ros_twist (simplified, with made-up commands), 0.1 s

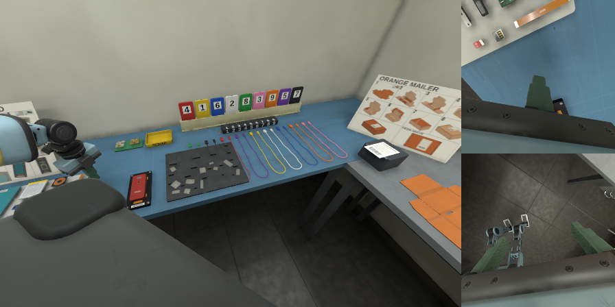R 335 -385 1141, 0 0 -100, 0 -100 0, 110. L 261 678 887, -1 0 -100, 99 16 0, 0. Base. Head 29 43. Camera 154 39 1381, 64 35 -68, 48 -88 0

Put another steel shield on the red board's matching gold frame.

right_twist: {linear: {x: 0.000, y: 0.000, z: 0.000}, angular: {x: 0.00, y: 0.00, z: 0.00}}
right_gripper: {position: 0.110}
left_twist: {linear: {x: 0.000, y: 0.000, z: 0.000}, angular: {x: 0.00, y: 0.00, z: 0.00}}
left_gripper: {position: 0.000}
cmd_vel: {linear: {x: 0.008, y: -0.054}, angular: {z: -0.07}}
head: {pan: 0.00, tilt: 0.00}
